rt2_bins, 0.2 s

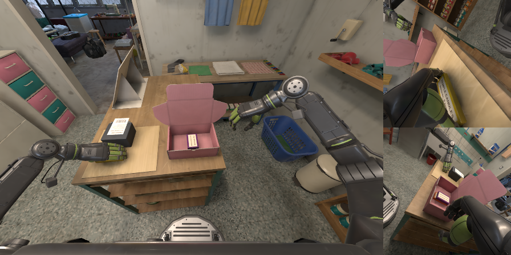R 463 -207 159, 1 9 -100, 7 99 9, 35, tips 15 21 124, 21 72 125, 4 72 125, -12 73 121, -27 75 109. L 400 386 14, 41 3 -91, -9 100 -1, 96, tips 16 23 117, 21 -116 119, 4 -115 121, -12 -112 119, -28 -106 101. Base. Head 0 48. Camera 101 1 564, 67 0 -74, 0 -100 0

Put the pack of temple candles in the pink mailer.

0 128 128 128 128 128 128 163 128 128 128 128 128 128 128 128 128 128 128 128 128 128 128 128 128 142 128 128 128 0 128 128 128 128 128 128 128 128 128 128 128 128 128 128 128 128 128 128 128 128
